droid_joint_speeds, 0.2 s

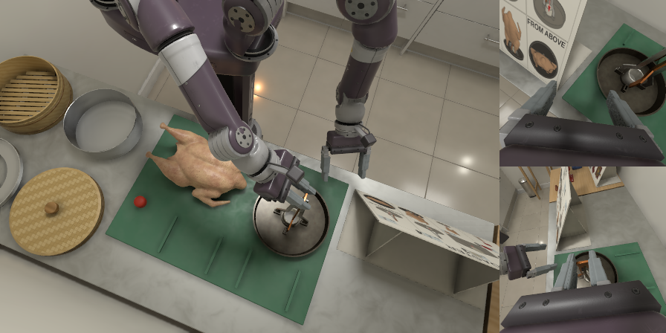R joints -57 64 3 54 61 28 98, 367 443 257, 1 76 -65, 100 0 1, 25. L joints 86 18 73 83 115 42 9, 218 536 104, 63 32 -71, 46 -89 0, 94. Torso joints 861. Base. Camera 557 376 891, -31 -10 -94, -38 93 2

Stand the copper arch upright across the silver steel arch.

[0.01, 0.01, 0.04, -0.01, 0.12, -0.02, -0.07, 0.84, 0.00, 0.00, 0.00, 0.00, 0.00, 0.00, 0.00, 0.01, 0.000, 0.000, 0.000, 0.00]
